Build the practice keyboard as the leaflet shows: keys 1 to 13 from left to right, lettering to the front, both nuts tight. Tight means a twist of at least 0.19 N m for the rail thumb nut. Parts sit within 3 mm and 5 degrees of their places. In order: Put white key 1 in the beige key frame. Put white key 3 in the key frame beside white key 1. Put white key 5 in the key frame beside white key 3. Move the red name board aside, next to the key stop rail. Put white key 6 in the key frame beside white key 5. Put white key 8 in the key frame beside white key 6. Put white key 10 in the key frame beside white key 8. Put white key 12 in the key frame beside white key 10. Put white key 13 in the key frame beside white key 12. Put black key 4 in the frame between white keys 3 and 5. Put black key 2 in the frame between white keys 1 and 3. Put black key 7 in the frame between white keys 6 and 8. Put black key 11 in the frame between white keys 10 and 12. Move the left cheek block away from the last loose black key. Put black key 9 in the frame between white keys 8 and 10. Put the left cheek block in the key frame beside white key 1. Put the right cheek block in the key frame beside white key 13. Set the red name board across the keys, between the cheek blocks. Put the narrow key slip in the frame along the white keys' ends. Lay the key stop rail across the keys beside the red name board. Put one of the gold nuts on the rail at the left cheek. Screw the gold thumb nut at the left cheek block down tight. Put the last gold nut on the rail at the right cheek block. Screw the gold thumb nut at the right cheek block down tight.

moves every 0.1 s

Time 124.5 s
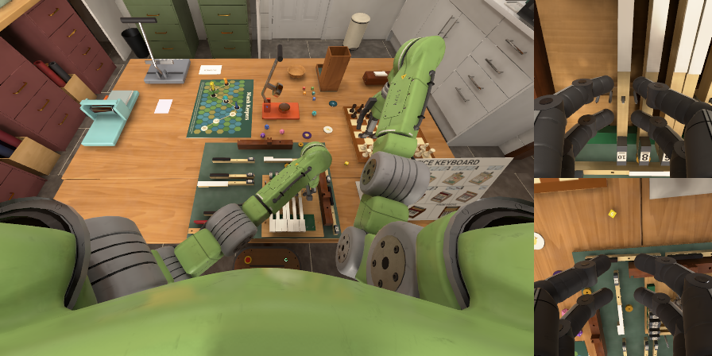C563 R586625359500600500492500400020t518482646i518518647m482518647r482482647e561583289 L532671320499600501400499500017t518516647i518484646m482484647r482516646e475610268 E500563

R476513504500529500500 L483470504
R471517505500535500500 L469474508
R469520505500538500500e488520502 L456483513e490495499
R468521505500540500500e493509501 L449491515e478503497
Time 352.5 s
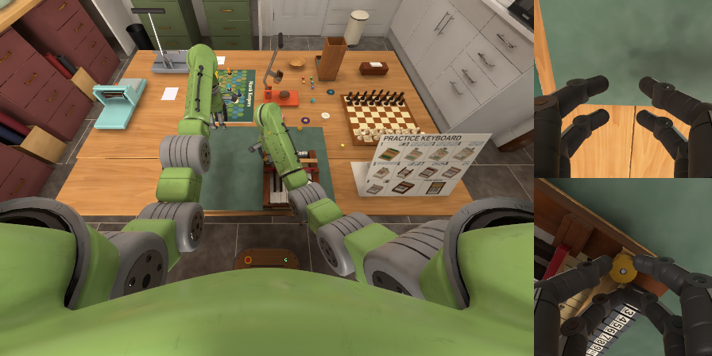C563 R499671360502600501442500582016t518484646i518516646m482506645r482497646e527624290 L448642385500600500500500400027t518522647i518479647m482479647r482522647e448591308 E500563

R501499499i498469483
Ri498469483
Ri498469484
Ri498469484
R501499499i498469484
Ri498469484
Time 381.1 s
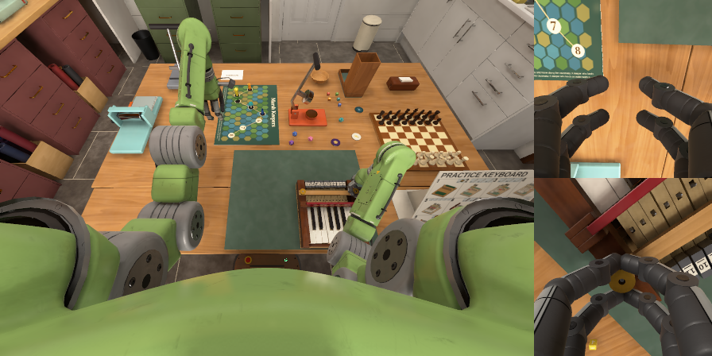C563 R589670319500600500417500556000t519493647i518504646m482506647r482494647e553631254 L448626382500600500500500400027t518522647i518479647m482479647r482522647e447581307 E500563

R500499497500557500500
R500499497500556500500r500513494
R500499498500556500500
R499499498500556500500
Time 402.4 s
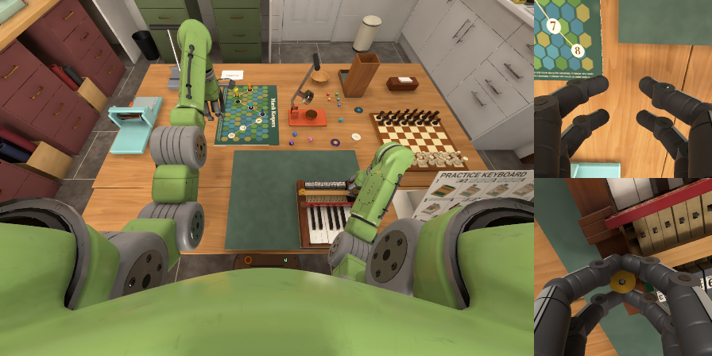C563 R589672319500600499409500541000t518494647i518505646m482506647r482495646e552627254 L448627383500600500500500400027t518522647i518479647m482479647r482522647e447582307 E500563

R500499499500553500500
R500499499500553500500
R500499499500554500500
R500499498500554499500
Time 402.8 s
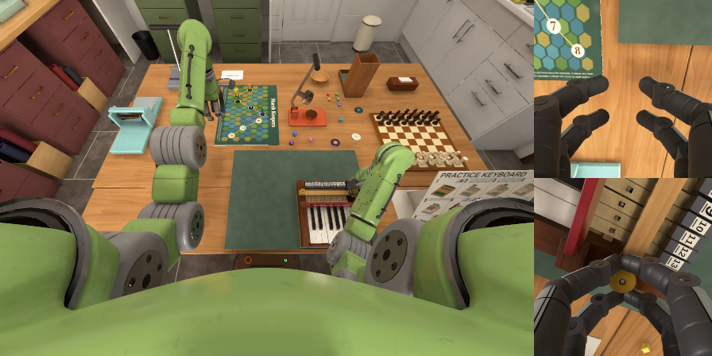C563 R589672319500600499464500593000t518494647i518505646m482506647r482495646e553631255 L448627383500600500500500400027t518522647i518479647m482479647r482522647e447582307 E500563

R499499498500554499500
R499499499500554500500
R499499499500553500500r500513494
R499499499500553500500
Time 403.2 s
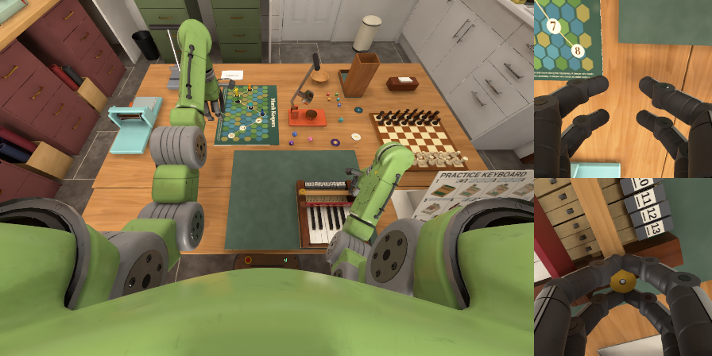C563 R589672319500600499540501592000t518494647i518505646m482506647r482495646e553634255 L448627383500600500500500400027t518522647i518479647m482479647r482522647e447582307 E500563

R499499499500553500500
R499499499500554500500
R499499499500554500500
R499499499500542500500t500508496i500489494m500488494r500511494
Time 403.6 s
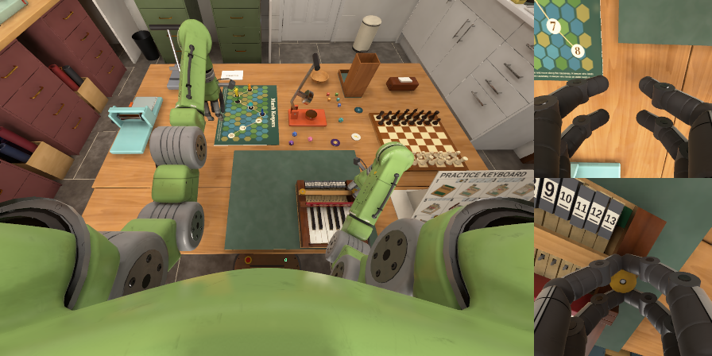C563 R589672319500600499593501537000t518494647i518505646m482506647r482495646e554636256 L448627383500600500500500400027t518522647i518479647m482479647r482522647e447582307 E500563

R499499499500521499500t500501498i500497497m500496497r500503497
R499499499500506499500t500494500i500506500m500505500r500494500
Rt500492500i500509501m500508500r500491501
hold
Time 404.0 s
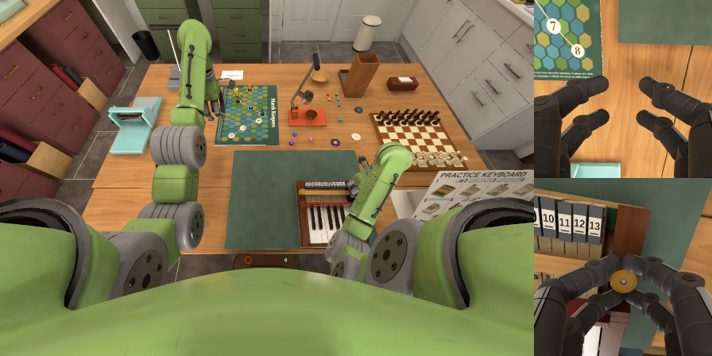C563 R589672319500600499598500519003t519489646i518509646m482510646r482491646e554637256 L448627383500600500500500400027t518522647i518479647m482479647r482522647e447582307 E500563

Ri500507501r500494501e498492497
Ri500503500e498492497
Rr500499500e498492497
Re498492497
Re498492497
Re498492497
Re498492497
Re498492497
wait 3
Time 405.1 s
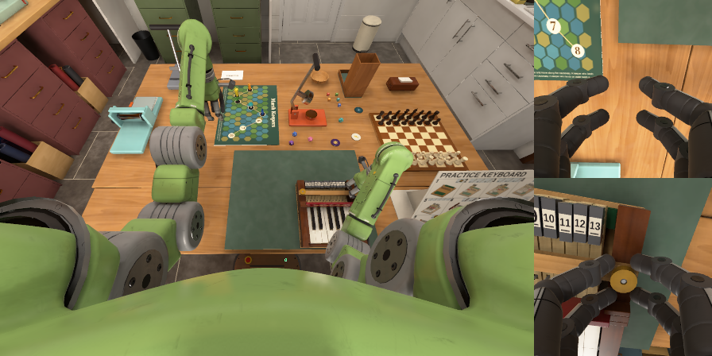C563 R589672319500600499598500519013t519486646i518515646m482514647r482486647e554637256 L448627383500600500500500400027t518522647i518479647m482479647r482522647e447582307 E500563

R500499499500496500500
R500499499500478501500
R500500499500458501500
R500500499500448500500
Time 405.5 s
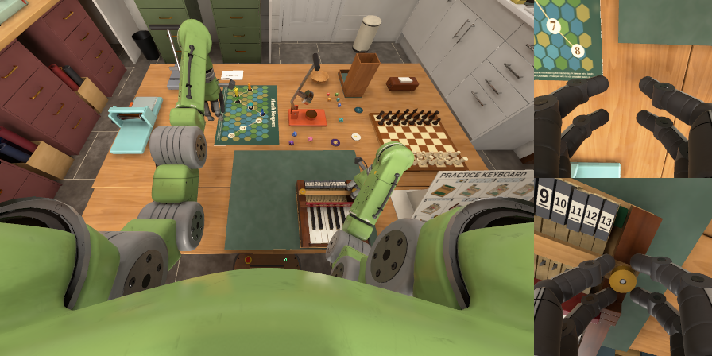C563 R589672319499600499588501548013t519486646i518515646m482514647r482486647e554635256 L448627383500600500500500400027t518522647i518479647m482479647r482522647e447582307 E500563

R500499499501446500500
R500499499501446500500
R500499499500446500500
R499499499500445500500
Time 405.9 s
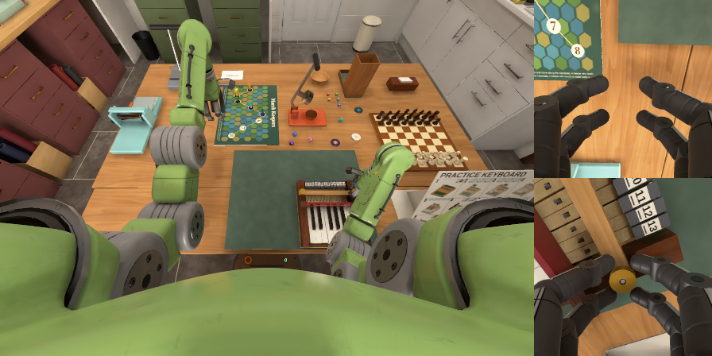C563 R590672319500600499529501596013t519486646i518515646m482515647r482486647e553633255 L448627383500600500500500400027t518522647i518479647m482479647r482522647e447582307 E500563

R499499499500445501500
R500499499500446500500
R500499499500446500500
R499499499500445500500
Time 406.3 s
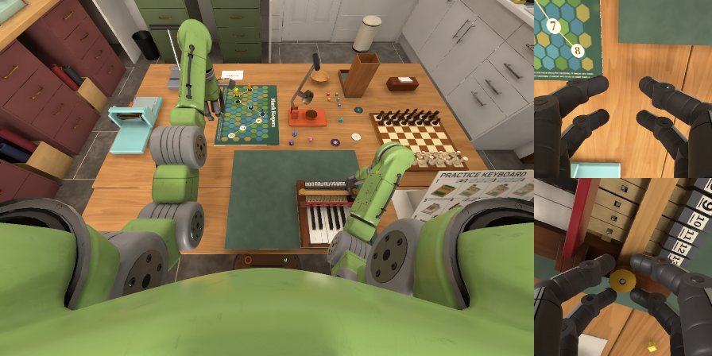C563 R589672319500600499452501588013t519486646i518515646m482515647r482486647e553630255 L448627383500600500500500400027t518522647i518479647m482479647r482522647e447582307 E500563

R500500499500445500500
R500500498500446500500
R500499499500446500500
R499499499500446500500
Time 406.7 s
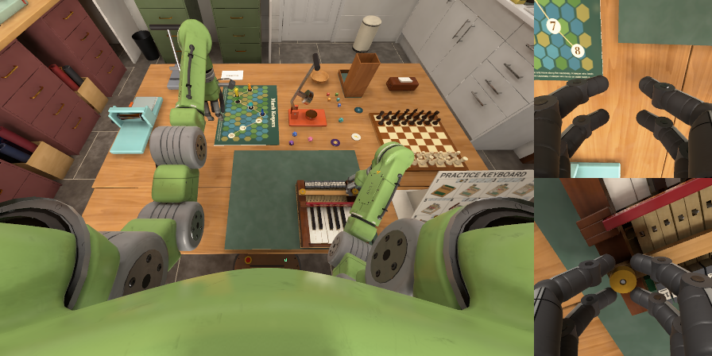C563 R590672319500600499404500527013t519486646i518515646m482515647r482486647e552627254 L448627383500600500500500400027t518522647i518479647m482479647r482522647e447582307 E500563

R499499499500445500500
R500499499500445500500
R500499499500446501500
R500499499500446500500
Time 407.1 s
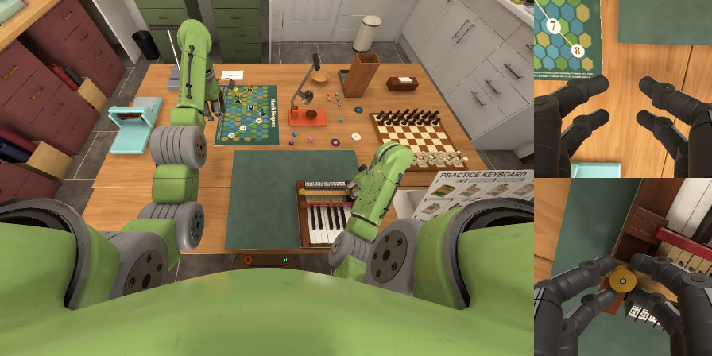C563 R590672319500600499409500459013t519486646i518515646m482515647r482486647e552624254 L448627383500600500500500400027t518522647i518479647m482479647r482522647e448582307 E500563

R499500499500446500500
R499500499500445500500
R500499499500445501500
R500499499500446500500
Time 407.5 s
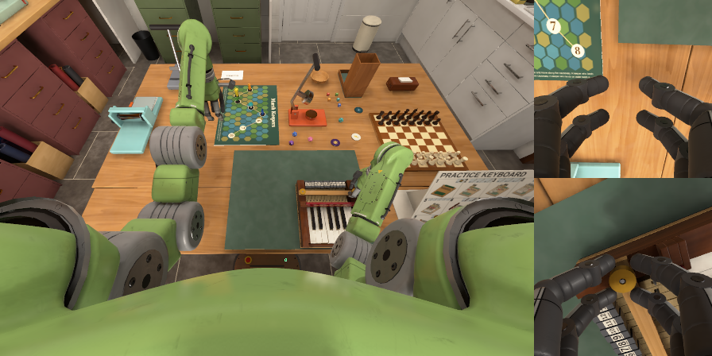C563 R590672319500600499475499403013t519486646i518515646m482515647r482486647e552620253 L448627383500600500500500400027t518522647i518479647m482479647r482522647e448582307 E500563

R499499499501446500500
R500499499501445500500
R500499499500445501500
R500500499500446500500
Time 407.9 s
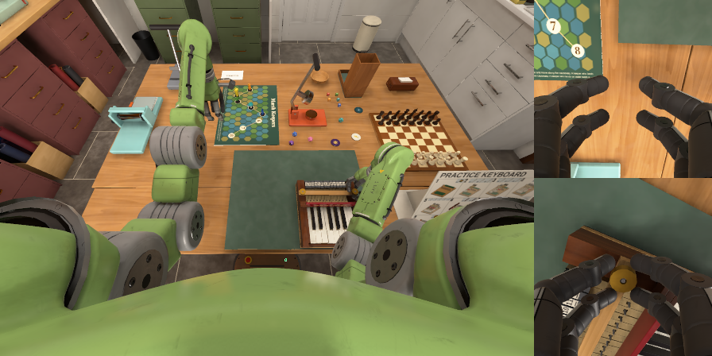C563 R589672319500600499551499414013t519486646i518515646m482515647r482486647e552617252 L448627383500600500500500400027t518522647i518479647m482479647r482522647e448582307 E500563

R500500499500446500500t500502500i500497500m500497500r500503500
R500499498500445500500t500504500i500495500m500495500r500506500
R500498499500449501500t500504500m500495500
R499499499500467501500t500504500i500495500m500495500r500506500
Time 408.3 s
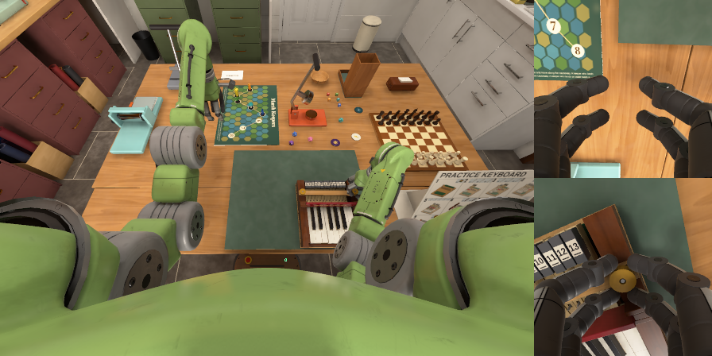C563 R590672319500600499597500474006t519489646i518511647m482511647r482490647e551614252 L448627383500600500500500400027t518522647i518479647m482479647r482522647e448582307 E500563

Rt500504500i500495500m500495500r500506500
Rt500504500i500495500m500495500
Rt500504500i500495500m500496500
Rt500502500i500496499m500496499r500505498
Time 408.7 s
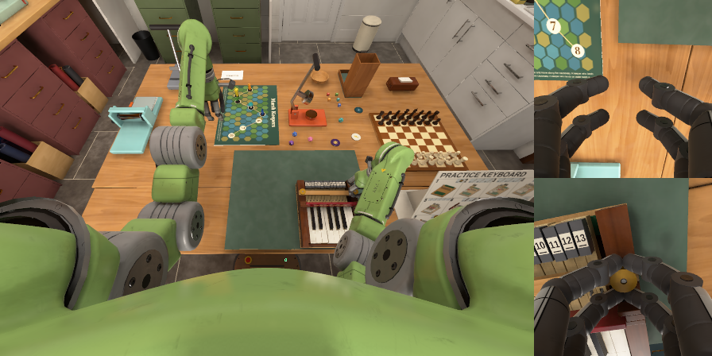C563 R589672319500600499599500485000t519493646i518507647m482508647r482494648e551613252 L448627383500600500500500400027t518522647i518479647m482479647r482522647e447582307 E500563

Rt500505498i500491496m500490496r500511495
R500500499500504500500t500509496i500486493m500485493r500515493
R500500499500522499500t500510495i500485492m500484492r500516492
R500499499500542499500t500507497i500488495m500487494r500513494
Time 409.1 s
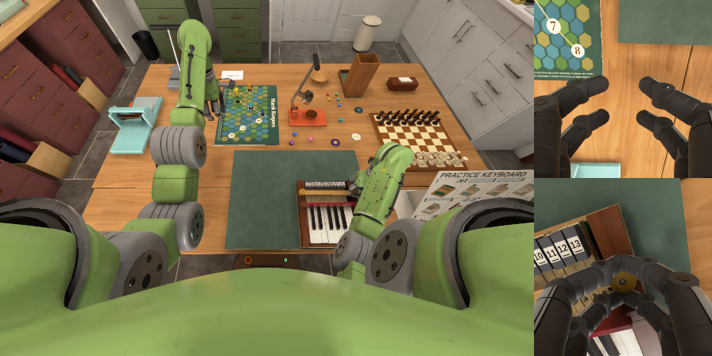C563 R590672319500600499593500464000t519496646i518502645m482504646r482497646e551614252 L448627383500600500500500400027t518522647i518479647m482479647r482522647e447582307 E500563

R499499499500552500500t500504498i500492497m500491496r500509496
R499499499501554500500t500506497i500492496m500488494r500510495
R499499499500555499500t500508496i500491495m500486493r500511494
R499499499500555499500i500490495m500485493r500512494
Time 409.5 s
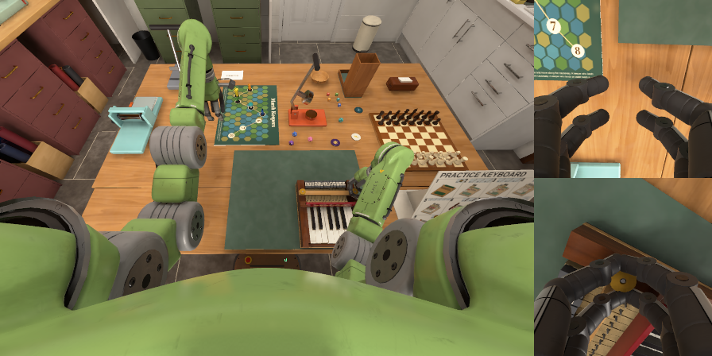C563 R589672319500600499541499409000t519495646i518502645m482506647r482497646e551618252 L448627383500600500500500400027t518522647i518479647m482479647r482522647e447582307 E500563

R500500499500555500500
R500500499500555500500
R499499499500555500500r500514493
R499499499500554499500
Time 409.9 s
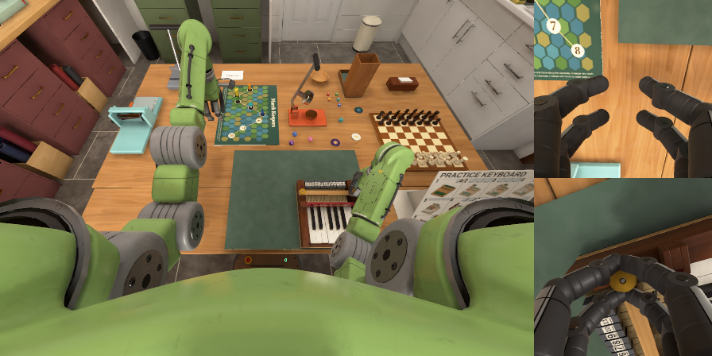C563 R589671319500600500463500407000t519493647i518503646m482507648r482496647e552622253 L448627383500600500500500400027t518522647i518479647m482479647r482522647e447582307 E500563

R500500499500554500500
R500500499500555500500
R500499499500555500500
R499499499499555500500r500513493
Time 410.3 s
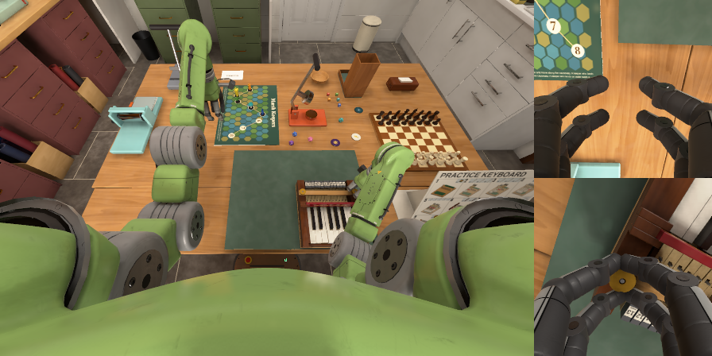C563 R589672319500600500412500452000t519493647i518503646m482507648r482496647e552625253 L448627383500600500500500400027t518522647i518479647m482479647r482522647e448582307 E500563

R500500499499555500500r500515493
R500500499500554499500
R500499499500554499500r500513493
R500499499500555500500
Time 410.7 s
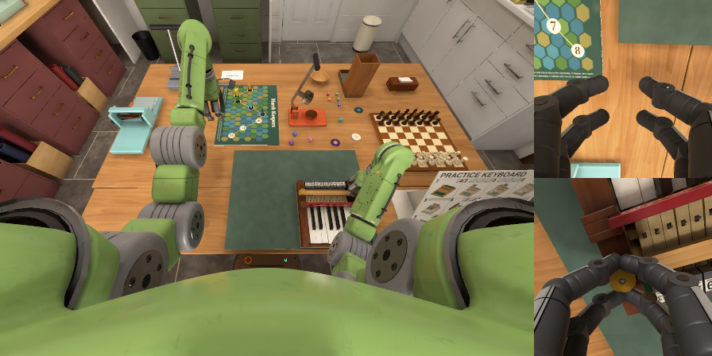C563 R589672319500600499404500529000t519493647i518504646m482507648r482496647e553629254 L448627383500600500500500400027t518522647i518479647m482479647r482522647e448582307 E500563

R500500499500555500500
R500500499500555500500
R500499499500554500500
R500499499500554500500e501502502
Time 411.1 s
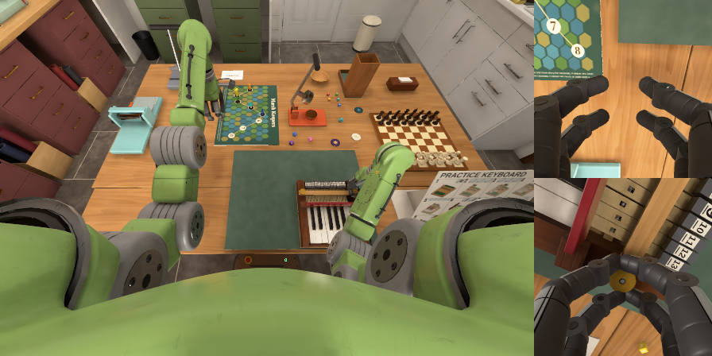C563 R589672319500600499462500593000t519493647i518504646m482507648r482496646e553632255 L448627383500600500500500400027t518522647i518479647m482479647r482522647e447582307 E500563

R500499499500555500500e500499501
R499499498500555499500e500499501
R499499498500555499500
R499499499500555500500
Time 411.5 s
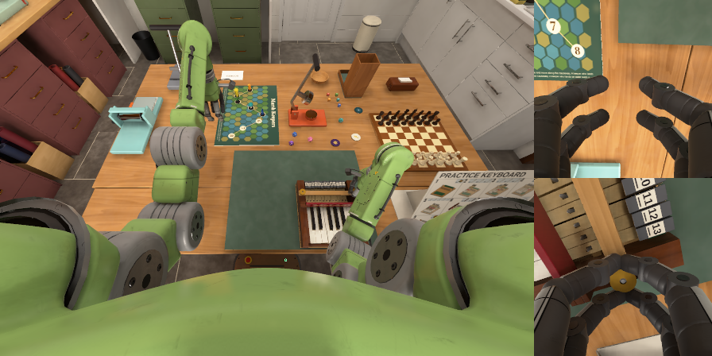C563 R589672319500600499540501592000t519493647i518504646m482507648r482496646e553633255 L448627383500600500500500400027t518522647i518479647m482479647r482522647e447582307 E500563

R500499499500555500500
R499499499500554500500
R499499499500554499500
R499499499500551499500m500484492
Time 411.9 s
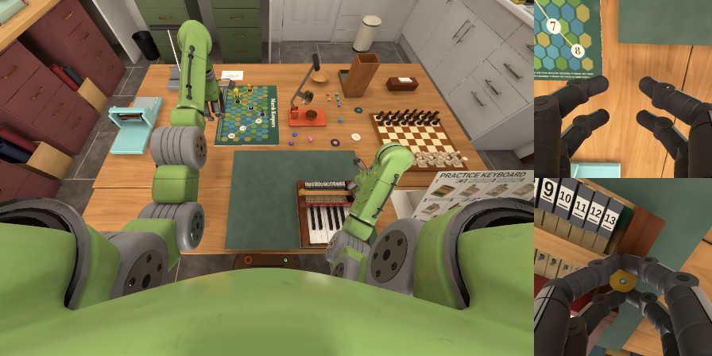C563 R589672319500600499593500537000t519493647i518504646m482507648r482496646e554636256 L448627383500600500500500400027t518522647i518479647m482479647r482522647e447582307 E500563

R499499499500533500500t499506497i500493496m500489494r500508496
R499499499501513500500t499499499i500503499m500500497r500497499
Rt499493500i500510501m500506499r500490500
Ri500510501m500507500r500490501
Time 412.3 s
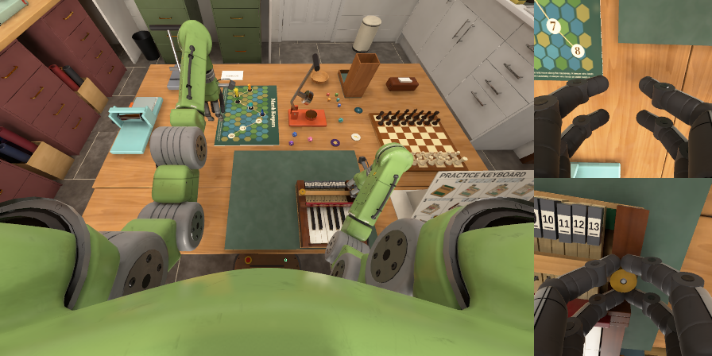C563 R589672319500600500598500517003t518489647i518508646m482510646r482492646e554637256 L448627383500600500500500400027t518522647i518479647m482479647r482522647e447582307 E500563

Rt500495500i500509501m500506500r500491501e500491500
Re500491500
Ri500502500r500498500e500491500
Re500491500
Re500491500
Re500491500
Re500491500
Re500491500
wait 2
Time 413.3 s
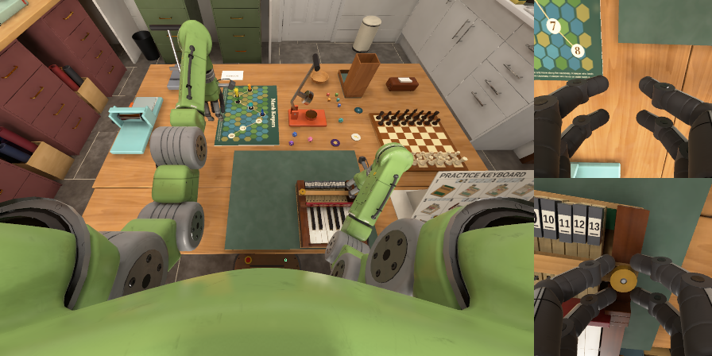C563 R589672319500600500598500518013t518486646i518515646m482515646r482485647e554637256 L448627383500600500500500400027t518522647i518479647m482479647r482522647e447582307 E500563

R500492500499498500500t500497500i500503500m500503500r500497500
R499485500498493500500t500491500i500509500m500509500r500491500
R499487500498478499500t500490500i500510500m500509500r500491500
R498494500499462499500i500507500m500507500r500493500
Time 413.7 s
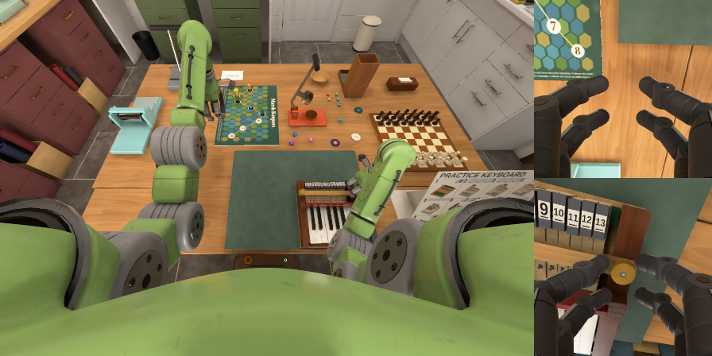C563 R589668319501600498595500532026t518478647i518521646m482521646r482479647e554632257 L448627383500600500500500400027t518522647i518479647m482479647r482522647e447582307 E500563

R498498500500452500500
R499499501500447500500
R499500501500445500500
R498500501500445500500
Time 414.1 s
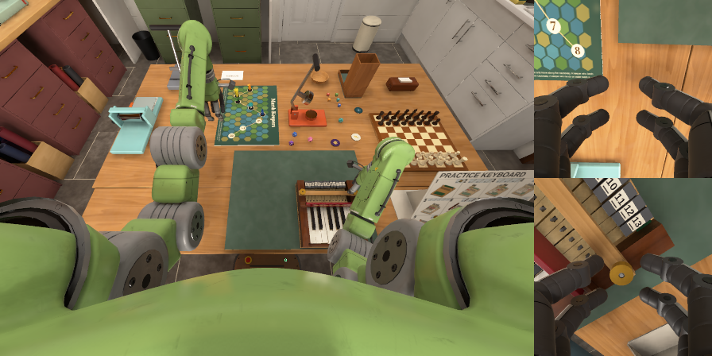C563 R589668320502600498557500582032t518475646i518524646m482524646r482476647e553630256 L448627383500600500500500400027t518522647i518479647m482479647r482522647e448582307 E500563

R498500501500445500500
R498499501500445500500
R499499501500445500500
R499499501500445500500
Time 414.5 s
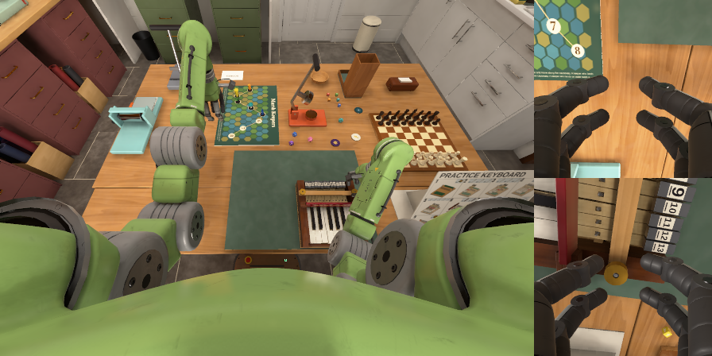C563 R588668321502600500471500596033t518475646i518524646m482524646r482476647e552627255 L448627383500600500500500400027t518522647i518479647m482479647r482522647e448582307 E500563

R499500500500445500500
R499499501500445500500
R498499501500445500500
R498499501500445500500
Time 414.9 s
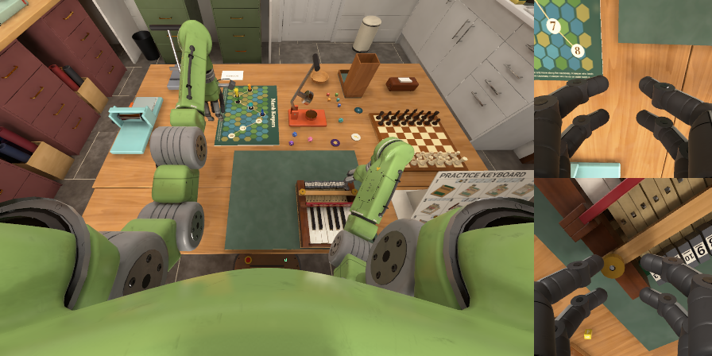C563 R588668322501600502411500546033t518475646i518524646m482524646r482476647e552624254 L448627383500600500500500400027t518522647i518479647m482479647r482522647e447582307 E500563

R499500500500447500500
R499500500500449500500
R499500500500455500500
R499499501501462500500
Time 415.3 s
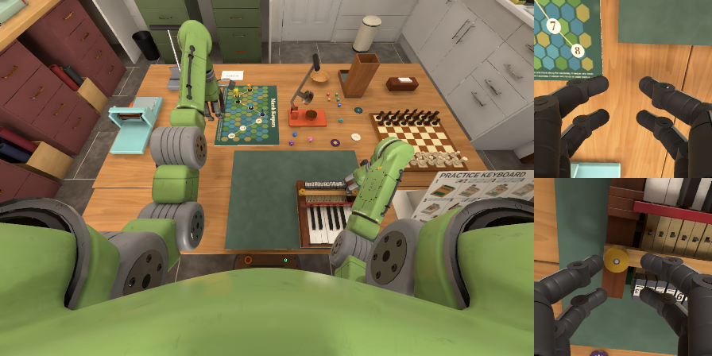C563 R587668322500600502402500482033t518475646i518524646m482524646r482476647e552621254 L448627383500600500500500400027t518522647i518479647m482479647r482522647e448582307 E500563

R499501500501473500500
R499504500500483500500
R499506500500491500500
R500507500
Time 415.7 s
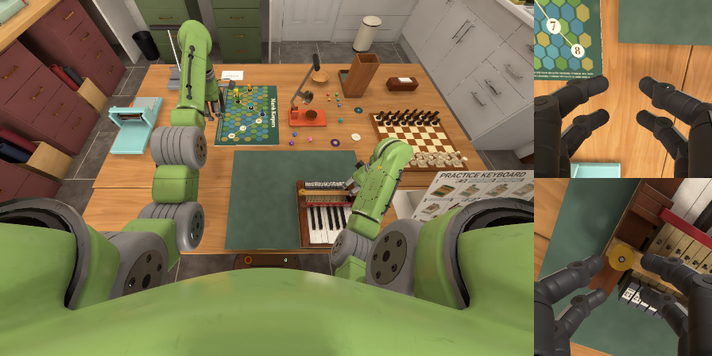C563 R587669323499600502414500449033t518475646i518524646m482524646r482476647e552621254 L448627383500600500500500400027t518522647i518479647m482479647r482522647e447582307 E500563

R500505499
hold
hold
R500500499500502500500
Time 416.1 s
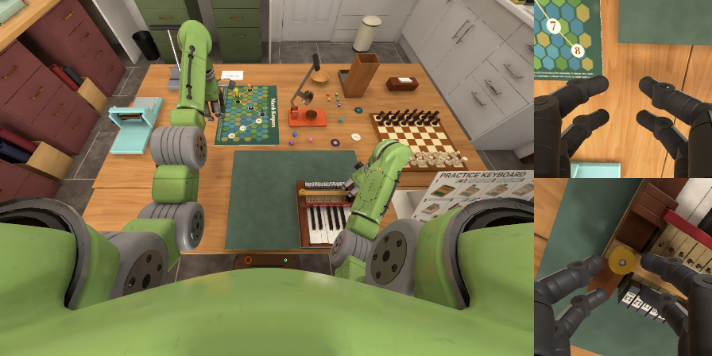C563 R587671323499600502415500448033t518475646i518524646m482524646r482476647e552621254 L448627383500600500500500400027t518522647i518479647m482479647r482522647e447582307 E500563

R500502499500504500500
R500502499500504500500
R500502499501504500500
hold
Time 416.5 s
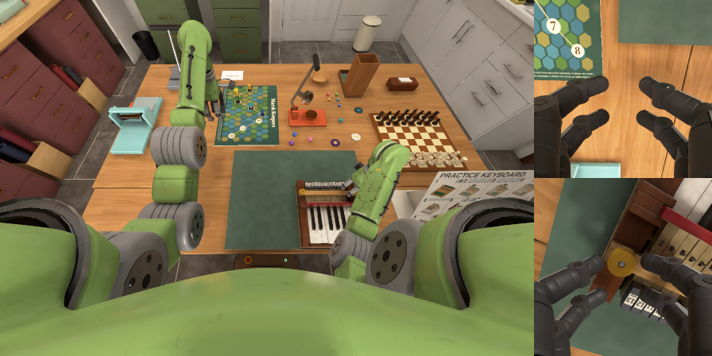C563 R587672323499600502412500453033t518475646i518524646m482524646r482476647e552622254 L448627383500600500500500400027t518522647i518479647m482479647r482522647e447582307 E500563

hold
hold
R500499499t500505500i500496500m500496500r500505500
hold
Rt500505500i500496500m500496500r500505500
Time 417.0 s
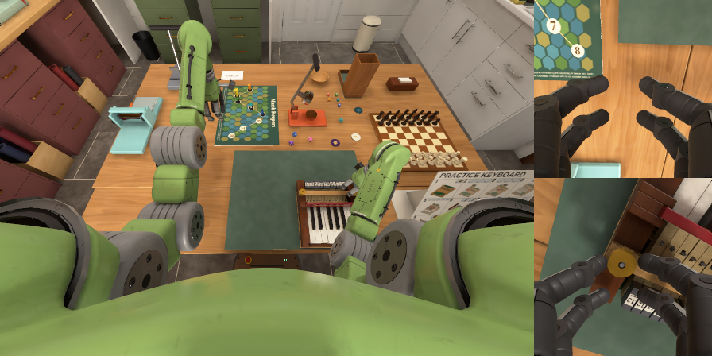C563 R587672323499600503412500453026t518479647i518521646m482521646r482479647e552622254 L448627383500600500500500400027t518522647i518479647m482479647r482522647e447582307 E500563

Rt500505500i500496500m500496500r500505500
Rt500499500i500496500m500496500r500505500
Rt500499500i500499500m500496500r500505500
Ri500501500m500496500r500505500
